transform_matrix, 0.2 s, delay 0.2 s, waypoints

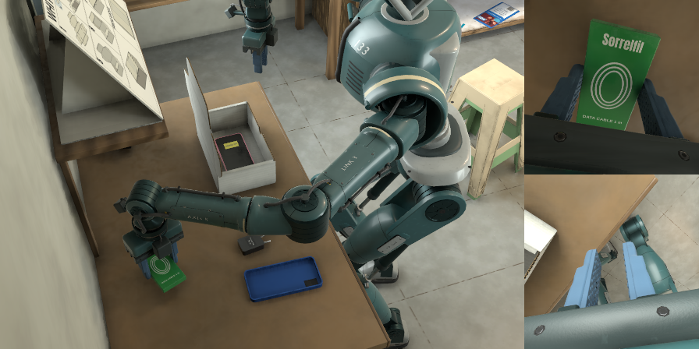R 350 -150 127, -1 0 -100, -34 -94 1, 24. L 552 427 51, 1 1 -100, -79 -62 -1, 55. Base. Camera 290 1208 1184, 3 -67 -74, -100 -2 -3
right matrix: 0.939 -0.344 -0.010 0.350 -0.344 -0.939 -0.003 -0.150 -0.009 0.006 -1.000 0.127; gripper: 0.024
left matrix: 0.619 -0.786 0.007 0.552 -0.786 -0.619 0.011 0.427 -0.004 -0.013 -1.000 0.051; gripper: 0.055
base: 0.000 0.000 0.000

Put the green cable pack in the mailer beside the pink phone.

right matrix: 0.942 -0.336 -0.010 0.349 -0.336 -0.942 -0.005 -0.149 -0.008 0.008 -1.000 0.128
left matrix: 0.619 -0.786 0.005 0.461 -0.786 -0.618 0.007 0.378 -0.002 -0.009 -1.000 0.069; gripper: 0.051
